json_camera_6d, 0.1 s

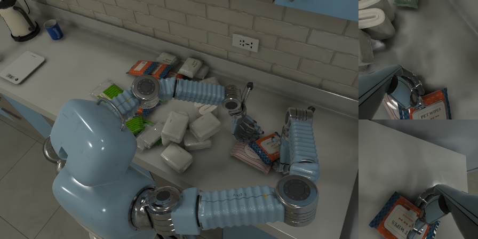R 379 117 1075, -31 -12 94, 35 91 23, 74, tips 16 44 128, 25 134 127, 6 134 127, -12 135 122, -28 137 106. L 314 53 1120, 87 49 2, 19 -31 -93, 16, tips 16 -73 126, 25 -105 127, 7 -105 127, -12 -106 122, -27 -109 106. Camera 1048, -11 -57 -82
{"right": {"position": [0.379, 0.117, 1.075], "rotation": [0.882, -0.403, 0.245, 0.351, 0.908, 0.229], "gripper": 0.074, "thumb": [0.016, 0.044, 0.128], "index": [0.025, 0.134, 0.127], "middle": [0.006, 0.134, 0.127], "ring": [-0.012, 0.135, 0.122], "little": [-0.028, 0.137, 0.106]}, "left": {"position": [0.314, 0.053, 1.120], "rotation": [0.449, -0.814, 0.368, 0.193, -0.313, -0.930], "gripper": 0.016, "thumb": [0.016, -0.073, 0.126], "index": [0.025, -0.105, 0.127], "middle": [0.007, -0.105, 0.127], "ring": [-0.012, -0.106, 0.122], "little": [-0.027, -0.109, 0.106]}}

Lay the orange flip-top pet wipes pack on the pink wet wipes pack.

{"right": {"position": [0.374, 0.110, 1.077], "rotation": [0.884, -0.401, 0.240, 0.347, 0.907, 0.238], "gripper": 0.074, "thumb": [0.016, 0.044, 0.128], "index": [0.025, 0.134, 0.127], "middle": [0.006, 0.134, 0.127], "ring": [-0.012, 0.135, 0.122], "little": [-0.027, 0.138, 0.107]}, "left": {"position": [0.315, 0.053, 1.120], "rotation": [0.448, -0.815, 0.367, 0.191, -0.314, -0.930], "gripper": 0.016, "thumb": [0.017, -0.073, 0.127], "index": [0.025, -0.104, 0.127], "middle": [0.007, -0.104, 0.127], "ring": [-0.011, -0.107, 0.123], "little": [-0.027, -0.109, 0.106]}}
